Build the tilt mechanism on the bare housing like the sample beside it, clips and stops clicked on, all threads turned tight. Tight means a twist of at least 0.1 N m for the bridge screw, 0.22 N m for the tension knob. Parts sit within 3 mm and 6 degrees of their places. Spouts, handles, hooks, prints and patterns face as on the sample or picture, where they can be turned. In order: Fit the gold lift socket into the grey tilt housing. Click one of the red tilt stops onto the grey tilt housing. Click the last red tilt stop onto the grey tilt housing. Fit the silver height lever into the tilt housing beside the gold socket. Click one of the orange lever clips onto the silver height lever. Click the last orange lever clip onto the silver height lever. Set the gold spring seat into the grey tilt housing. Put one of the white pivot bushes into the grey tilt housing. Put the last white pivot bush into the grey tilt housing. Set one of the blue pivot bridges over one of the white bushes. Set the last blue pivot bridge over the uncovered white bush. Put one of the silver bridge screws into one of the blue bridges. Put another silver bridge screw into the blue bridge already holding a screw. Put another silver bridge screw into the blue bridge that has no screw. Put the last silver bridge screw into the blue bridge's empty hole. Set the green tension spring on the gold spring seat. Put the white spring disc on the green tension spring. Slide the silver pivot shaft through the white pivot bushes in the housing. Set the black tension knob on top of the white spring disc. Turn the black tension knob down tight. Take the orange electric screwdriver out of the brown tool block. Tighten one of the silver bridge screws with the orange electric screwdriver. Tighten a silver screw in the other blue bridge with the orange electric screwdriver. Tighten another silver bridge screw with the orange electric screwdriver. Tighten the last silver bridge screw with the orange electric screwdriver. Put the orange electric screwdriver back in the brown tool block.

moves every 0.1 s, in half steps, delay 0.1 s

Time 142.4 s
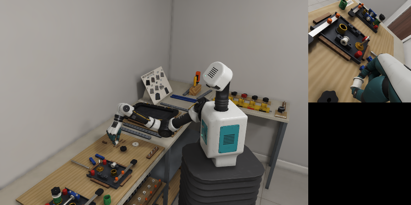C525 R441720569500600500454500411003t515535624i516561624m506544563r490542556l478541551e522701584

B516555497
B518560497
B519562498
B519562497
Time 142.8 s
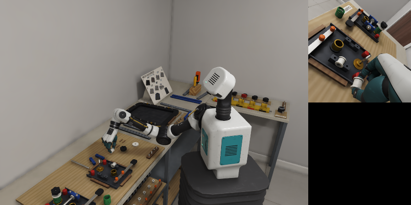C525 R438719549500600500454500411003t515535624i516561624m506545563r490542556l478541551e519701561

B518561497
Rt503513496r500501500 B516556497
B514549498
B512539499
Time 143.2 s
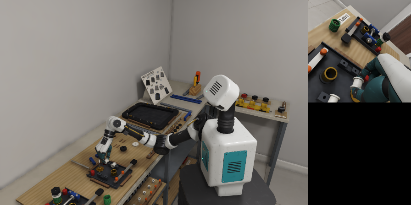C525 R433719521500600500453500412003t515535624i516561624m506545563r490542556l478541551e515701536

B509528499
B505515499
hold
hold
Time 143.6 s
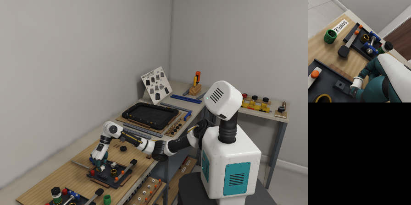C525 R431719508500600501453500412003t516535624i516561624m506545563r490543556l478541551e513701524

hold
hold
hold
hold
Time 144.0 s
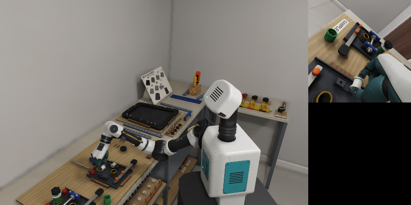C525 R431719509500600500452500412003t516535624i516561624m506545563r490543556l478541551e513701524

hold
hold
hold
hold
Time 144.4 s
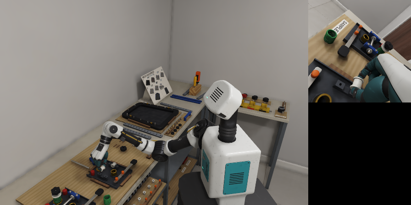C525 R431719508500600500453500412003t516535624i516561624m506545563r490543556l478541551e513701523

hold
R503504496
R501512496
R501526496
